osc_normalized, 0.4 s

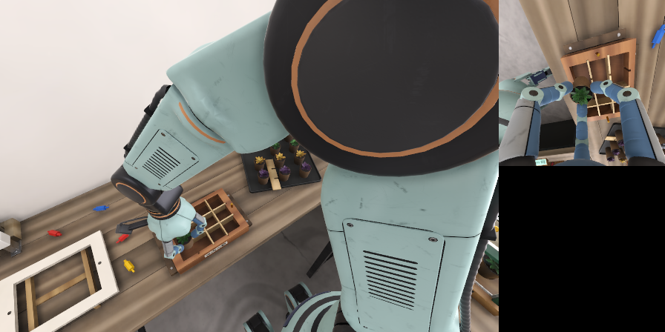R 308 191 113, 0 -1 -100, 75 -66 0, 32, tips 0 -24 146, 20 12 146, -21 13 146. Base. Camera 39 170 657, 53 -33 -78, -52 -85 0

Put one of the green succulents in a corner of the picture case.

[-0.014, 0.021, -0.129, 0.000, 0.000, 0.000, 0.75, 0.000, 0.000, 0.000, 0.000, 0.000, 0.000, 0.000, 0.000, 0.000, 0.000, 0.000, 0.000]
